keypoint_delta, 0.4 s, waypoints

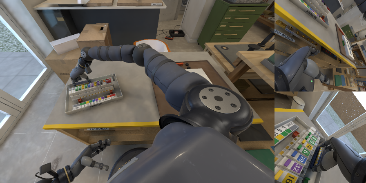R -365 503 450, -5 100 4, -93 -3 -36, 55, tips 15 -1 125, 15 94 127, 7 45 63, -10 43 57, -22 42 51. L -134 522 56, 98 18 9, 16 -42 -89, 96, tips 15 12 123, 21 -106 124, 4 -106 125, -13 -107 122, -28 -104 102. Base. Head -43 53. Camera 545, 0 79 61, 100 0 0

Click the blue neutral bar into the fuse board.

R499500501506500501497499497t500499500i500501500m500500500r500500501l500500500 L500500501499500500499501499 B500500500 E500500
